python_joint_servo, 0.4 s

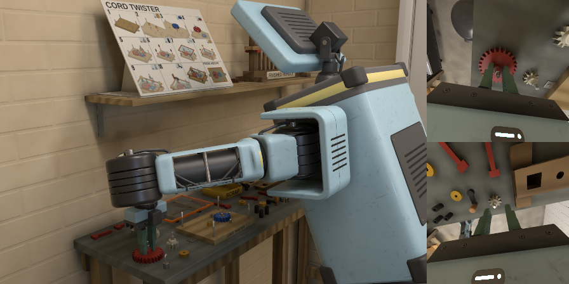R joints 111 68 -99 130 -98 82 -118, 373 -298 70, 0 -1 -100, 0 -100 1, 31. L joints 106 61 -99 111 82 -77 51, 450 315 26, 0 0 -100, 0 -100 0, 20. Torso joints 439. Base. Camera -363 1039 540, 61 -76 -21, -78 -63 -1
right.servo_j([1.939, 1.193, -1.731, 2.262, -1.704, 1.439, -2.063])
right.gripper.move(0.031)
left.servo_j([1.855, 1.062, -1.732, 1.930, 1.425, -1.346, 0.885])
left.gripper.move(0.020)
torso.move(0.439)
base.move(0.000, 0.000, 0.000)

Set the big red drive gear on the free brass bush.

left.servo_j([1.906, 1.069, -1.688, 1.964, 1.477, -1.423, 0.900])
left.gripper.move(0.000)
